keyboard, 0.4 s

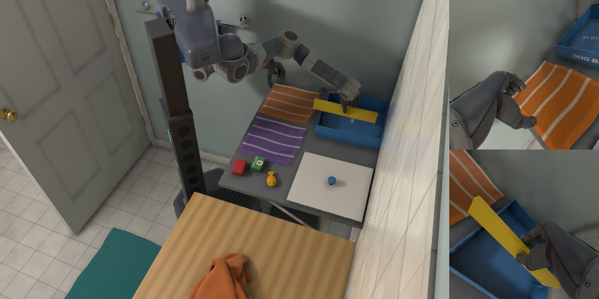R 453 1153 1279, 13 99 -2, 26 -2 97, 8, tips 16 33 124, 22 56 126, 4 55 124, -13 51 122, -28 53 109. L 169 1144 1494, 13 98 -12, -75 2 -66, 66, tips 15 -7 125, 21 -87 126, 4 -87 126, -13 -88 122, -27 -86 110. Base. Camera 1275, -5 73 68, 100 7 0

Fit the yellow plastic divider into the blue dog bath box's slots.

R> d33 f1 s8 i1 q1 l1 x8 L> a1 f3 w22 i6 e2 j6 x1
